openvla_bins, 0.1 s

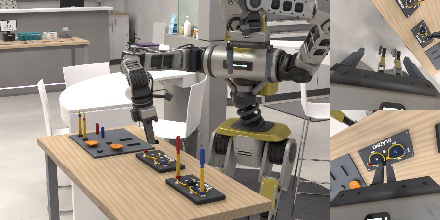R -47 96 1795, 18 93 32, 31 26 -91, 10. L 254 -117 1668, 0 97 23, -86 -11 49, 110. Camera 583, 0 -97 -23

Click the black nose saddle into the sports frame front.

129 135 129 127 121 124 0 128 128 128 128 128 128 255
